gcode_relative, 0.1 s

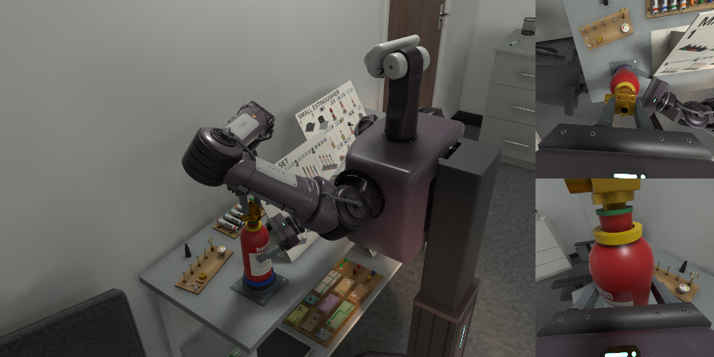R 401 153 149, 46 82 -34, 87 -49 0, 83. L 400 153 302, 0 0 -100, -22 -98 0, 32. Base. Camera -350 924 1084, 56 -63 -54, -77 -63 -7

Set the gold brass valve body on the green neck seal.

T1 G91 G1 X0.0 Y0.0 Z0.0 A0.0 B0.0 C0.0 S76.7
T2 G91 G1 X-0.1 Y0.3 Z0.0 A0.1 B0.0 C-11.7 S0.5
